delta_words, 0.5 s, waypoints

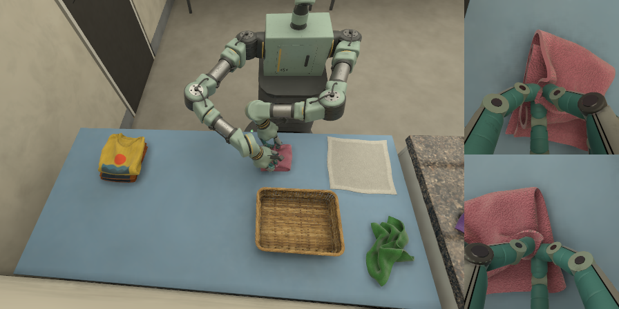R 113 994 503, 48 88 7, -66 41 -63, 1, tips 0 -16 145, -1 0 144, -9 2 143. L 134 989 605, 39 91 -15, 64 -39 -66, 1, tips 0 9 147, 8 -4 148, -5 -7 147. Base. Camera 1835, -6 87 49, 100 7 0

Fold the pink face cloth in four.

R near 1 tipleft 1 open 31t500527482i469482465m530486474 L left 24 down 6 away 4 ccw 1 tipright 3 open 11t500481489i477513484m520516484 B500500500
